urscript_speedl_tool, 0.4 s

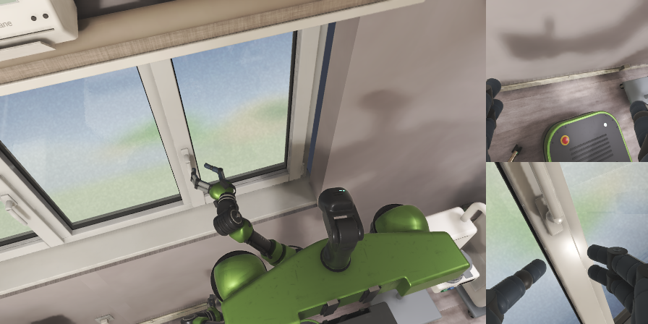R -203 1099 791, -68 -8 73, -69 -27 -67, 42, tips 0 -30 145, 12 29 146, -12 29 146. L -163 1745 518, 24 73 64, 96 -27 -7, 126, tips 0 75 145, 12 -74 147, -12 -74 147. Camera 2551, -4 80 60, 100 5 0

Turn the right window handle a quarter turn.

speedl(in_tool([0.194, -0.034, 0.044, 0.08, 0.34, -0.37]), a=5) # right
rq_move(170) # right
set_thumb([0.000, 0.000, 0.000]) # right
set_index([0.000, 0.000, 0.000]) # right
set_middle([0.000, 0.000, 0.000]) # right
speedl(in_tool([0.000, 0.000, 0.000, 0.00, 0.00, 0.00]), a=5) # left
rq_move(0) # left
set_thumb([0.000, 0.000, 0.000]) # left
set_index([0.000, 0.000, 0.000]) # left
set_middle([0.000, 0.000, 0.000]) # left
